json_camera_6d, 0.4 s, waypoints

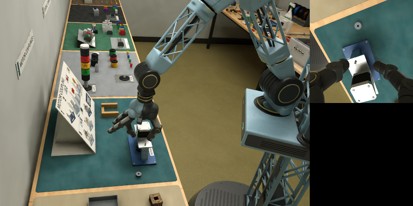R -55 131 1172, -9 83 55, -98 -19 12, 46, tips 0 -36 176, 30 125 157, 0 34 178, -30 124 157. Camera 930, 10 -83 -55
{"arm": {"position": [-0.055, 0.131, 1.172], "rotation": [-0.200, 0.529, -0.825, -0.975, -0.189, 0.116], "gripper": 0.046, "thumb": [0.000, -0.036, 0.176], "index": [0.030, 0.125, 0.157], "middle": [0.000, 0.034, 0.178], "ring": [-0.030, 0.124, 0.157]}}

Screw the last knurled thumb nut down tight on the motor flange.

{"arm": {"position": [-0.062, 0.223, 1.160], "rotation": [-0.223, 0.516, -0.827, -0.968, -0.220, 0.124], "gripper": 0.046, "thumb": [0.000, -0.036, 0.176], "index": [0.030, 0.124, 0.157], "middle": [0.000, 0.033, 0.178], "ring": [-0.030, 0.124, 0.156]}}
